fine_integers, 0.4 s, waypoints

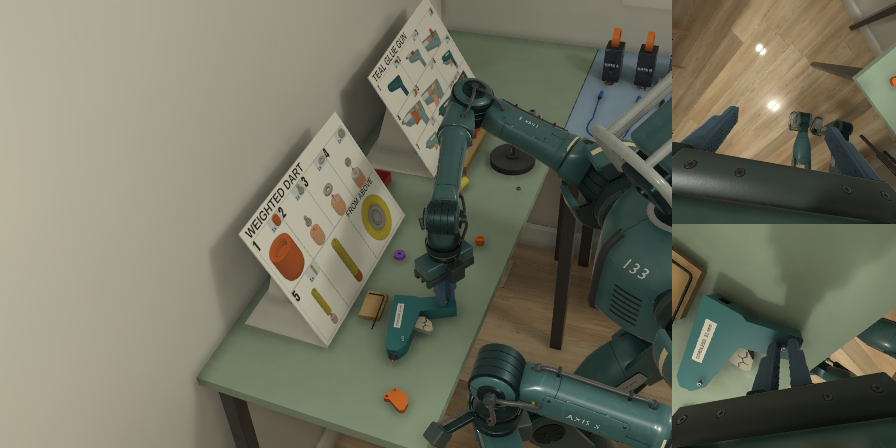R 391 -158 863, -1 0 -100, -90 -43 0, 13. L 440 346 1043, 0 0 -100, 0 -100 0, 110. Base. Camera 637 961 2068, -3 -76 -65, -99 13 -10
39149,-15789,86342,26559,-16745,-77,1263,43996,34620,104311,31410,6,1,11000,0,0,0

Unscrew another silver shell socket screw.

39165,-15745,86359,16500,-26624,34,1263,43998,34615,104302,31410,5,0,11000,26,-1,6
